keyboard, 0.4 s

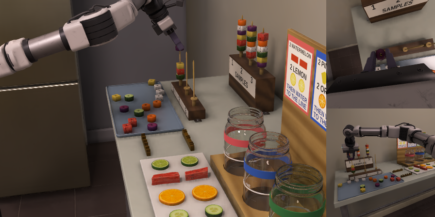R 41 457 1665, 50 86 9, 18 0 -98, 27. Base. Camera 643, -1 39 92, 100 4 0

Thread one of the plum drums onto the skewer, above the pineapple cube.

> d1 f39 x2
